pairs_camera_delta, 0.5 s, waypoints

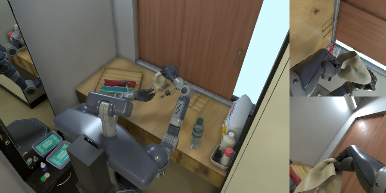R 114 -152 1619, -39 -13 91, -28 -93 -25, 0, tips 16 39 126, 24 52 126, 4 52 127, -13 47 121, -28 49 109. L 55 -44 1718, 71 -29 -64, -70 -19 -69, 0, tips 12 -41 125, 22 -49 125, 4 -50 126, -13 -47 122, -27 -49 110. Base. Camera 2235, -1 -70 -72

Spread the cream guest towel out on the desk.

R: position x=-7 y=+5 z=+3 rotation rx=+0.0 ry=+0.8 rz=+1.3 grip=+1 thumb thumb_x=+3 thumb_y=+34 thumb_z=-15 index index_x=-5 index_y=-18 index_z=-8 middle middle_x=+1 middle_y=-11 middle_z=-6 ring ring_x=+0 ring_y=+0 ring_z=+0 little little_x=+0 little_y=+0 little_z=+0 | L: position x=-17 y=-19 z=-1 rotation rx=+14.5 ry=-8.3 rz=-3.5 thumb thumb_x=+6 thumb_y=-27 thumb_z=-12 index index_x=-3 index_y=+15 index_z=-6 middle middle_x=+1 middle_y=+9 middle_z=-5 ring ring_x=+0 ring_y=+0 ring_z=+0 little little_x=+0 little_y=+0 little_z=+0 | base forward=+0 left=+0 turn_left=+0.0
